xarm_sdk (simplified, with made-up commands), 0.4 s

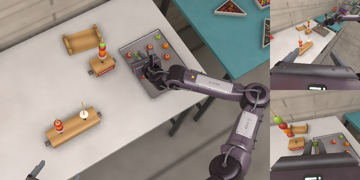R 610 -472 973, 76 -36 -55, -43 -90 0, 21. L 488 101 1174, 20 -81 -55, -95 -29 8, 110. Base. Camera 253 191 2405, 17 -35 -92, -78 -62 9
right.set_servo_cartesian([610.0, -472.1, 973.4, -179.8, -57.0, -25.9])
right.set_gripper_position(159)
left.set_servo_cartesian([487.8, 101.0, 1174.0, 171.7, -56.6, -66.0])
left.set_gripper_position(850)
base.move(0.0, 0.0, 0.0)

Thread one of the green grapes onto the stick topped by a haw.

right.set_servo_cartesian([592.3, -391.3, 1001.9, -179.9, -57.0, -21.9])
right.set_gripper_position(146)
left.set_servo_cartesian([488.0, 101.3, 1174.0, 171.8, -56.6, -66.0])
base.move(0.2, 0.0, 0.0)
